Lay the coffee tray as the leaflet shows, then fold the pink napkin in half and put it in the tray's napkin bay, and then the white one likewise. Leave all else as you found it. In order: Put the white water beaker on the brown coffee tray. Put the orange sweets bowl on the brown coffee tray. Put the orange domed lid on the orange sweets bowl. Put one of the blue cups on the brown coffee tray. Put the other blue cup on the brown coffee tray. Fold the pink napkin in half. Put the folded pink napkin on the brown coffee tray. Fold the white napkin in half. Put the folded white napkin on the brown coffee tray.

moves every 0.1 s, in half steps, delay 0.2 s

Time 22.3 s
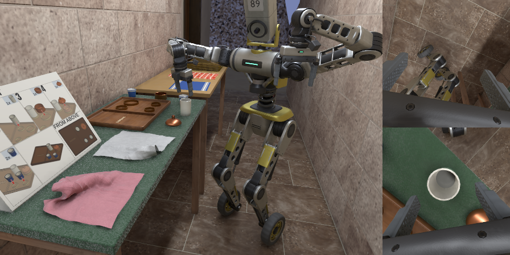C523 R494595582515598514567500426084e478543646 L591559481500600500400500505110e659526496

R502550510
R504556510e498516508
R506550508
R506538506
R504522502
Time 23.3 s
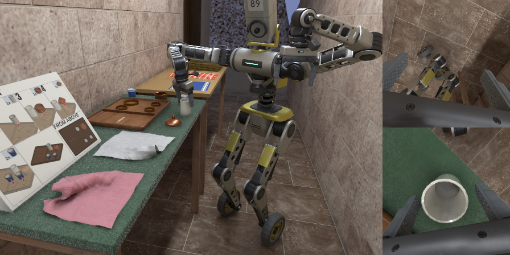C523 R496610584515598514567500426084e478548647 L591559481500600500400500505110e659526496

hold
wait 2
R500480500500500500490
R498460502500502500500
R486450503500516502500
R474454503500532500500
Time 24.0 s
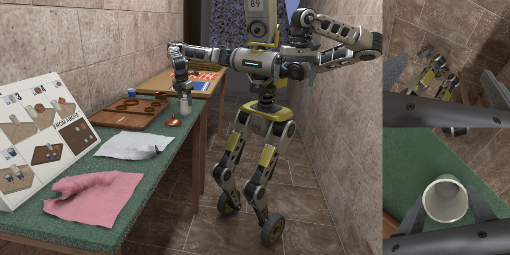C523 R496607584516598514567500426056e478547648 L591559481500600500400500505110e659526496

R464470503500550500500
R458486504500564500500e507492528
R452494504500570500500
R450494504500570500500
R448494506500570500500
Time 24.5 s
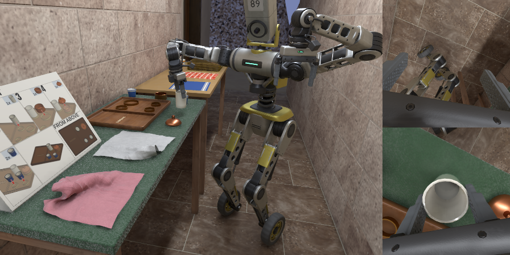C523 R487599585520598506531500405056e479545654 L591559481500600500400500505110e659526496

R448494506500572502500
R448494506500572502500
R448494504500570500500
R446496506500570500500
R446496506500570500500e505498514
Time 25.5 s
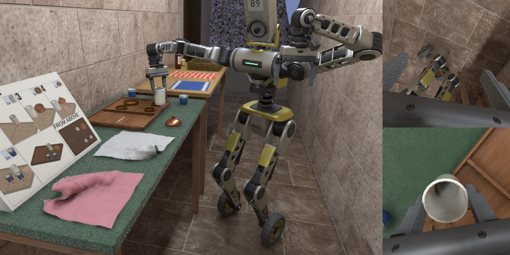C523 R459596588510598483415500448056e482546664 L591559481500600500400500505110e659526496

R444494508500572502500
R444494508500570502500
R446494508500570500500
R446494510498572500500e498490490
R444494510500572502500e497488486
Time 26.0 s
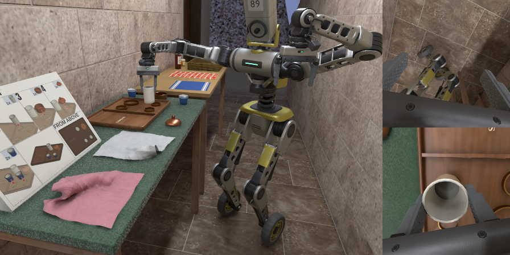C523 R445595590499598480400500505056e482545664 L591559481500600500400500505110e659526496

R444494510500570502500e495490482
R446494510500570500500e495490478
R446494512500572500500
R446494512500572500500
R446494512500572500500
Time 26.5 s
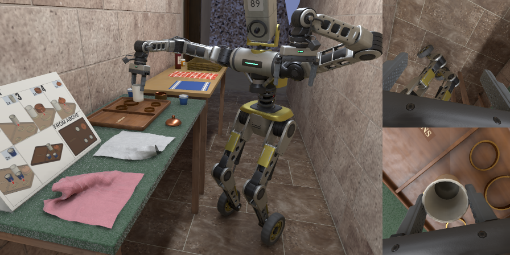C523 R430594593486598485425500566056e481543659 L591559481500600500400500505110e659526496

R448496512500572502500
R456498512500570502500
R464500509500568502500
R466510509500556500500
R468522507500540500500
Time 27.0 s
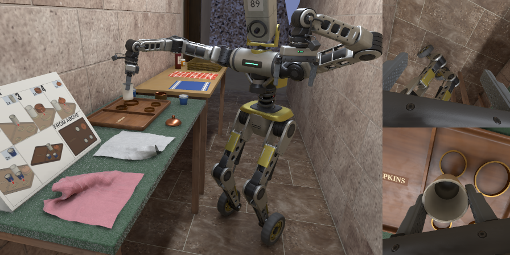C523 R416593597479598497482500598056e479541649 L591559481500600500400500505110e659526496

R476534505500522500500
R486538503
R494526502
hold
hold
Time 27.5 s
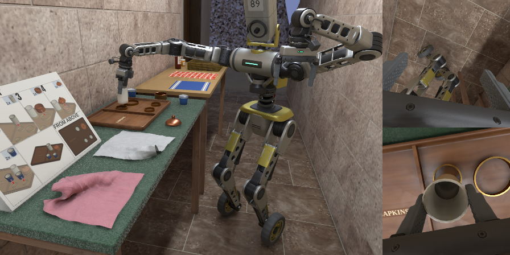C523 R409600598479598503514500599056e477545641 L591559481500600500400500505110e659526496

hold
R492502500
R486506503
R488510502
R492512500
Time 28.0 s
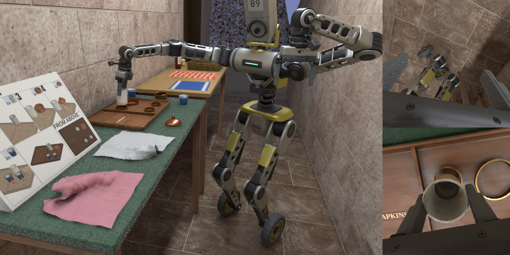C523 R408601599479598503514500599056e477545640 L591559481500600500400500505110e659526496

R496518500
R498524500
R500522502
R500518500
hold
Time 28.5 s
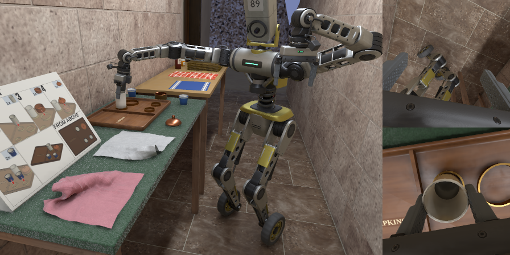C523 R406606599479598503514500599056e477548638 L591559481500600500400500505110e659526496

hold
R500498500
hold
R500500500498500500513
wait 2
R500500500
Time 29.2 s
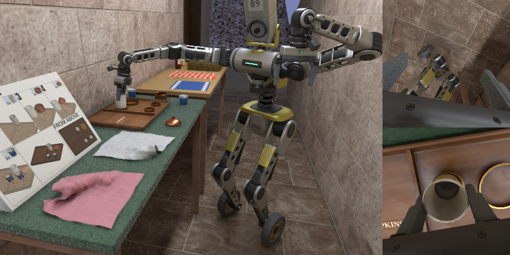C523 R406608599479598503514500599062e477549638 L591559481500600500400500505110e659526496

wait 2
R500480500
R502458502502500500503
R512438514500498500500
R527436531500496498505e508462552
R550466560500492494500
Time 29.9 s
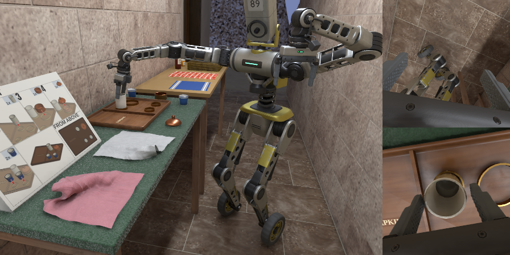C523 R407602599479598503514500599072e477545641 L591559481500600500400500505110e659526496

R571504583500488490506
R580526597502488488500
R582528597502488488506
R583528595500488488500
R582528597500488488506
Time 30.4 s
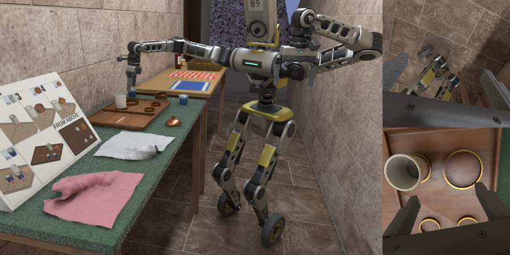C523 R423598618486599502505499600089e485546670 L591559481500600500400500505110e659526496

R582528599502488488500
R582526597502486488505
R577524591500488490500
R569524584500490490500e570552557
R552518564502492492500e555546538
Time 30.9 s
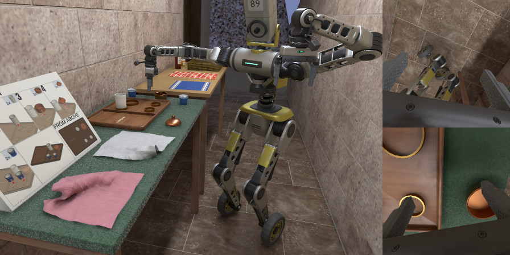C523 R443604641494600500494499600100e498557691 L591559481500600500400500505110e659526496

R536512543502494494500
R519506519
R506504508502498498503
hold
hold
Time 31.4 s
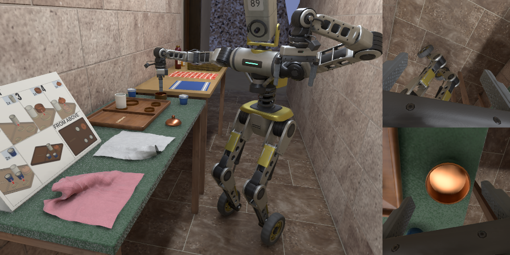C523 R456608656499600500488500599100e511566700 L591559481500600500400500505110e659526496

hold
hold
R498512500498502500500
R496524502
R498538502
R498546502
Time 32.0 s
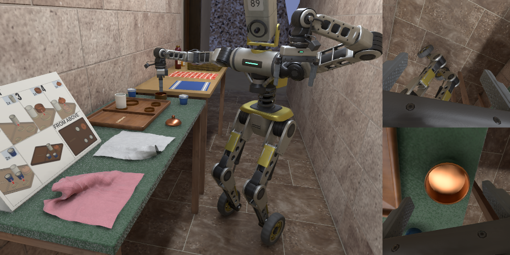C523 R455610656500600500488500599103e512566700 L591559481500600500400500505110e659526496

R498540500
R500530500
R500516500
hold
hold
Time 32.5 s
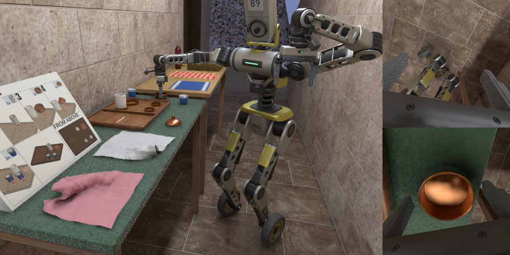C523 R455620656500600500488500599103e512566701 L591559481500600500400500505110e659526496

R500500500500500500467
hold
hold
hold
hold
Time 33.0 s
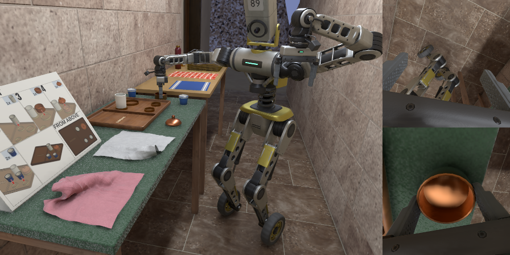C523 R455620656500600500488500599076e512566701 L591559481500600500400500505110e659526496

R500498500500500500493
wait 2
R500500500
R500496500
R500482500
R496462496
R479450481500496500500
R457446464500492500500
R436458446500488500500
R426474437500486500500
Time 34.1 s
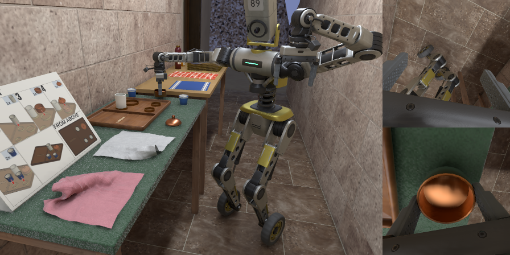C523 R452612654500600500486500599076e507562697 L591559481500600500400500505110e659526496

R420484433500484500500
R417484431500484502500
R419484431500486502500
R419486431500486502500e446458398
R424500437500484502500e452472394
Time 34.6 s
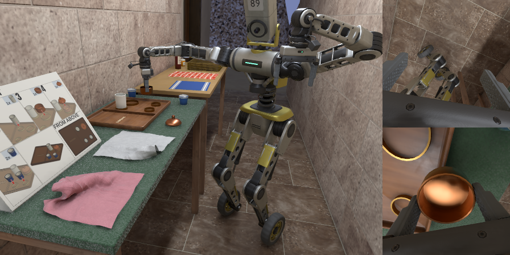C523 R431605637501600500473500596076e488550677 L591559481500600500400500505110e659526496

R432512444500486502500
R459532467
R484538487
R496524500
hold
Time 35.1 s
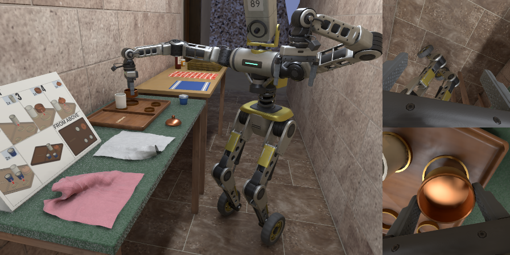C523 R415609623500600500463500593076e479548656 L591559481500600500400500505110e659526496

R500500502
hold
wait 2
R500508500
R500518500
R500526500
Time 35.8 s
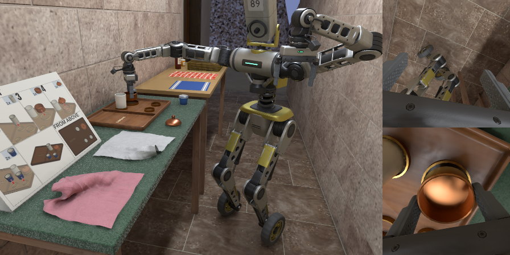C523 R415611623500600500463500593076e479549656 L591559481500600500400500505110e659526496

R500526500
R500524500
R500518500
hold
hold
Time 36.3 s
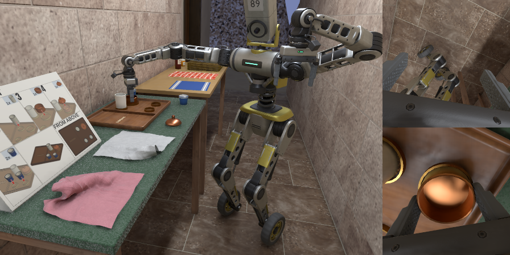C523 R415617623500600500463500593076e479551655 L591559481500600500400500505110e659526496

R500500500
hold
R500500500500500500513
hold
hold
hold
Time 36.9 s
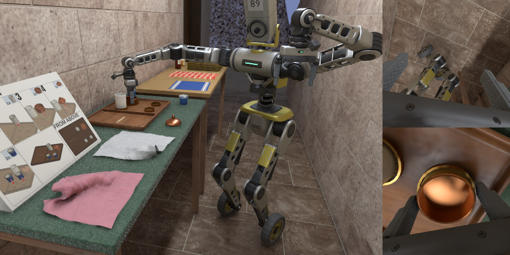C523 R415618623500600500463500593089e479551655 L591559481500600500400500505110e659526496

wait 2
R500482500
R504464498500498500497
R517448483
R535446463500496500495
R556462438500494500500
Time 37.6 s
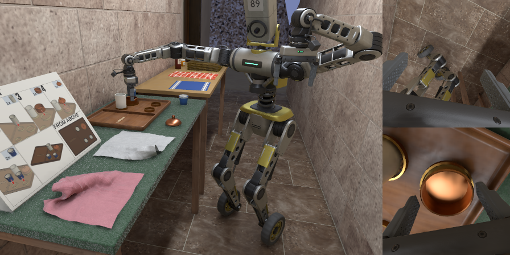C523 R417611622500600500463500593086e479549657 L591559481500600500400500505110e659526496

R573486421500492500494
R583498411500490498500e502484496
R583500411500490498494e499482484
R583498411500492500500
R583498411500492500494
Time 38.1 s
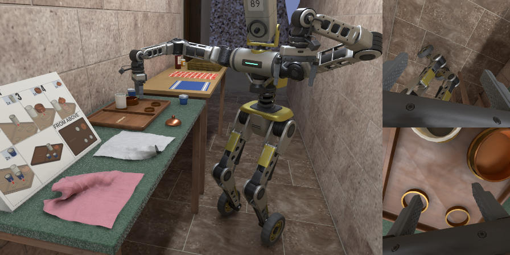C523 R435606601500600500455500590069e480544657 L591559481500600500400500505110e659526496

R583498411498490498500
R583500411498490498494
R581500411500492500500
R581498411500492500495e498482432
R583500411500490498500e501482428
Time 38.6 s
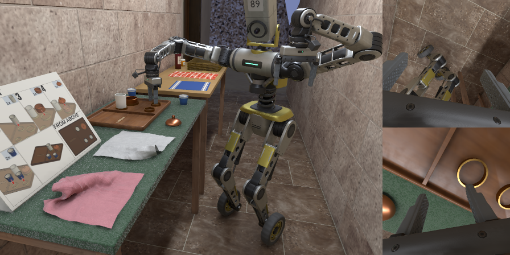C523 R457606577499600500449500586057e478541645 L591559481500600500400500505110e659526496

R581498413500490498495e505486424
R577500419500492500500
R567498428498492500500
R550498446
R533500465500496500500
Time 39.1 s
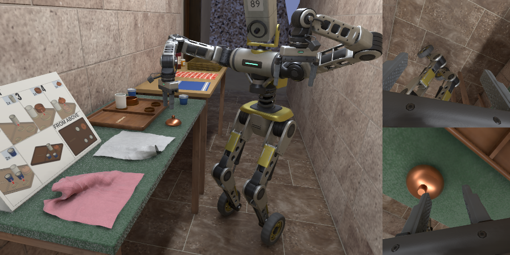C523 R478606554500600500442500581047e480538625 L591559481500600500400500505110e659526496

R515500481500498500500
R506500494500500500497
R500500500
hold
hold
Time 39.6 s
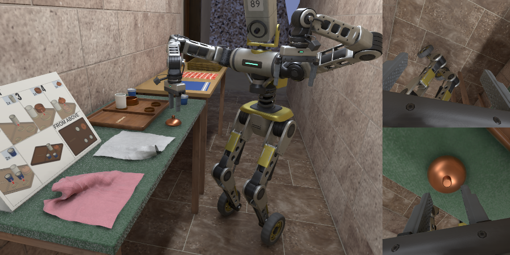C523 R483606549500600500440500580044e481538620 L591559481500600500400500505110e659526496

hold
R496510500
R494522498
R492534498
R494540498
R496536498
R498526498498500498500
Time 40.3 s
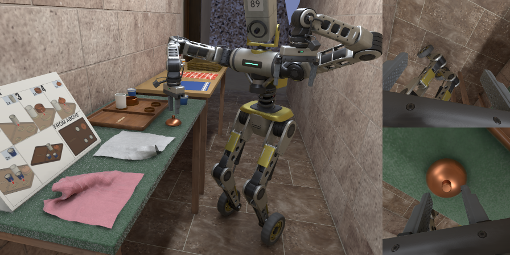C523 R482610549500600500441500580044e481540620 L591559481500600500400500505110e659526496

R500514500
R500504502500500500500
hold
R500500500500500500463
hold
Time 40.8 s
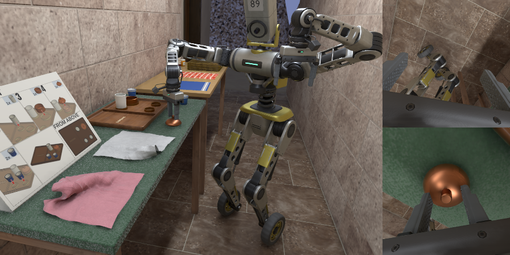C523 R481616549501600500441500580044e480543619 L591559481500600500400500505110e659526496

hold
hold
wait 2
R500478500
R496458504
R483448529500502500500
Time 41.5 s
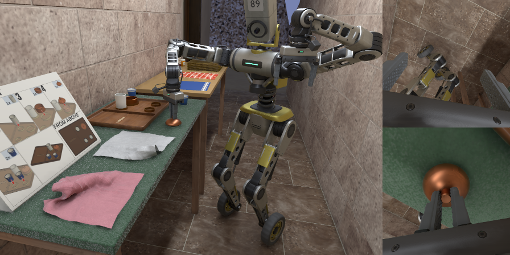C523 R481616549501600500441501580015e480542619 L591559481500600500400500505110e659526496

R466454557500504500500e494474560
R453468580500504500500
R445484590500504500500
R441492596502506500500
R440494598502506500500
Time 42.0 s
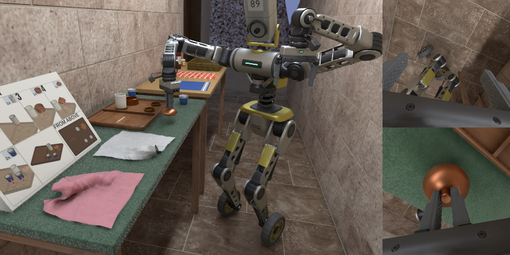C523 R473605562500600499443501582015e479538636 L591559481500600500400500505110e659526496

R439494594500506500500
R435494592500506502500
R431492589502506502500e512508562
R427492585502506500500e512506548
R423494581500506500500e509508538
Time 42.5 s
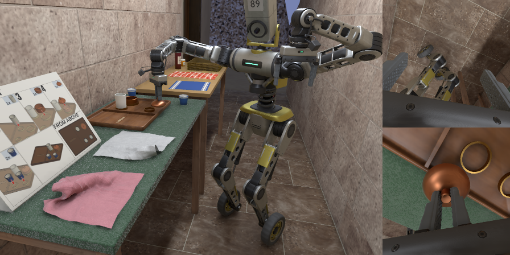C523 R457603588500600499447500585015e481541658 L591559481500600500400500505110e659526496

R419496579500506500500
R415496573500506502500
R410496567502506502500
R410494561502506502500
R414496555
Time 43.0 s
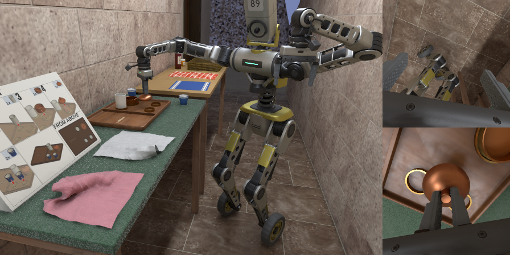C523 R435602610500600499452500588015e482544664 L591559481500600500400500505110e659526496

R432498545500504502500
R453498528
R476496511
hold
R500500500
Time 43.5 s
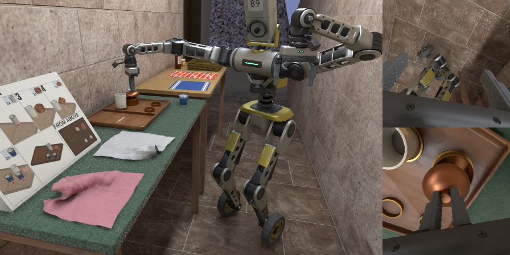C523 R417601622500600500455500589015e480545657 L591559481500600500400500505110e659526496

R500500500
hold
R496504504
R492508508
R492512508
R496514504
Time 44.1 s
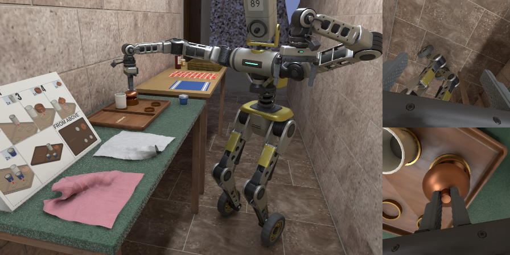C523 R416601622499600500455500589015e480545657 L591559481500600500400500505110e659526496

R498518502
R500522500
R500518500
R500512500
hold
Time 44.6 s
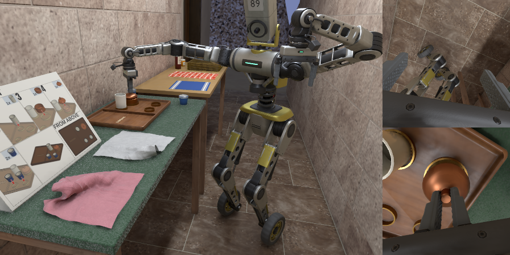C523 R415606623499600500455500589015e480547657 L591559481500600500400500505110e659526496

R500502500
hold
hold
R500502500500500500513
hold
hold
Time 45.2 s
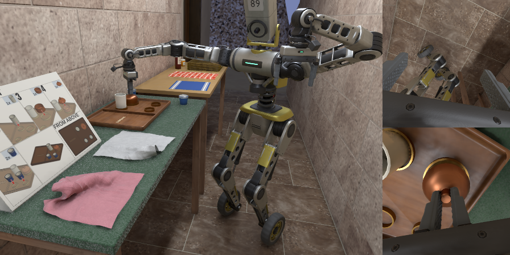C523 R415607623499600500455500589021e479547657 L591559481500600500400500505110e659526496

hold
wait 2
R500484500
R498468504500500500508
R497458524498494502500
R496462550496488504514
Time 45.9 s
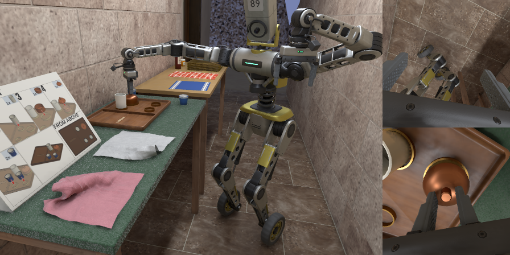C523 R415605623499600500455500589029e480547657 L591559481500600500400500505110e659526496

R491482580494482508500
R488504599492478510515
R488516609490476512500
R488516607490474512511
R490514598492476510500
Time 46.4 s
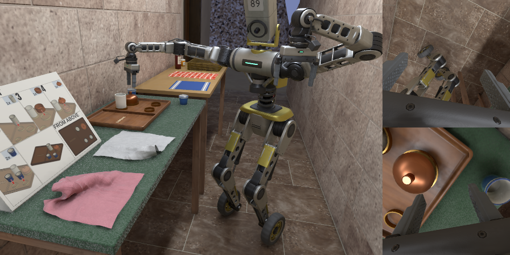C523 R413601645492599493441501580065e486548673 L591559481500600500400500505110e659526496

R491514586492480508504
R494510564494484508500
R496506542496490506500
R497502520
hold
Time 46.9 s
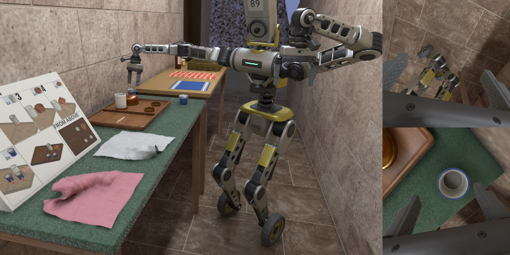C523 R411604665486598485428500569080e491552681 L591559481500600500400500505110e659526496

hold
hold
R496516498
R490534496502498500500
R488550494
R490556492500500500500
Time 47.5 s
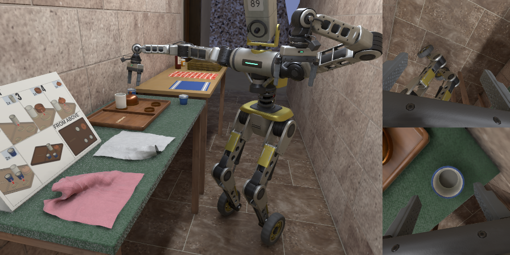C523 R410606666486598485427500569080e490553680 L591559481500600500400500505110e659526496

R492552492
R494540494e491504484
R496522498e496500490
Re500500498
hold
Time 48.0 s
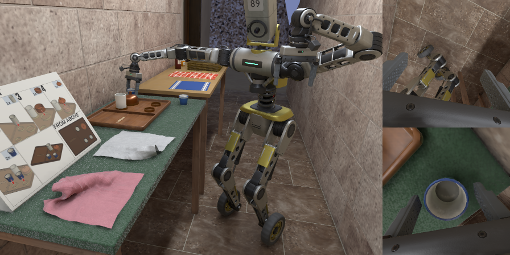C523 R408619664486598485427500568080e487554676 L591559481500600500400500505110e659526496

R502498500500500500468
hold
R500500500
hold
hold
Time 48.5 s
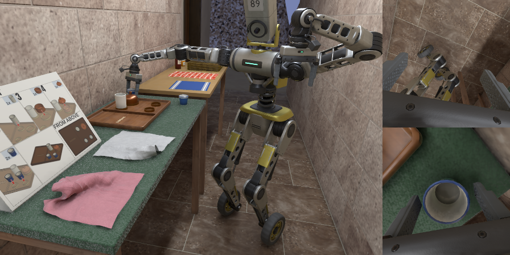C523 R408619664486598485427500568080e487555676 L591559481500600500400500505110e659526496

hold
hold
hold
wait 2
R500482500500500500490
R504462496
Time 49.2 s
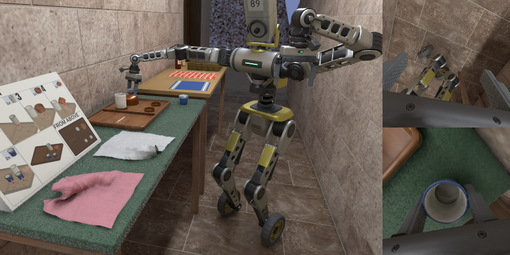C523 R408619664486598485427500568055e487555676 L591559481500600500400500505110e659526496

R519448479500498500500
R539448461500496500500
R558460442500494500500
R569478429500492500500
R575486423500490498500
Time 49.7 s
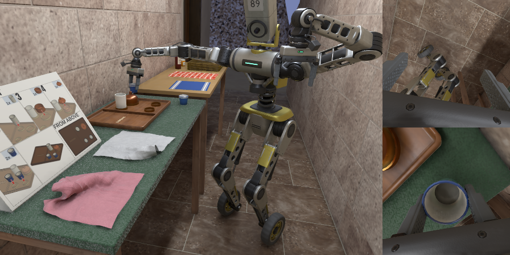C523 R415607656486598485425499567055e493554684 L591559481500600500400500505110e659526496

R575488421498490498500
R575488423498492498500
R575488423498492498500
R577488423500490498500
R575490423500490498500
